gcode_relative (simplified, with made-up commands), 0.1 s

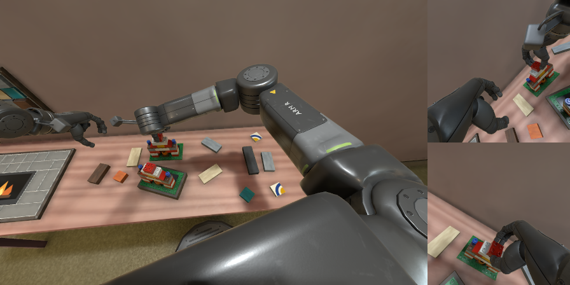R 520 60 155, 3 15 -99, 97 -25 -1, 26, tips 15 25 124, 23 67 125, 6 66 125, -10 43 56, -22 42 51. L 510 249 240, 0 -1 -100, -87 49 0, 45, tips 15 -17 124, 24 -77 125, 6 -77 125, -10 -40 66, -21 -39 59. Base. Head -20 54. Camera 62 -23 663, 55 -20 -81, -34 -94 0

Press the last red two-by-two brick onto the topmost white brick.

T1 G91 G1 X0.6 Y0.0 Z-1.8 A0.0 B0.0 C0.0 S11.7
T2 G91 G1 X0.0 Y0.0 Z0.0 A0.0 B0.0 C0.0 S44.9
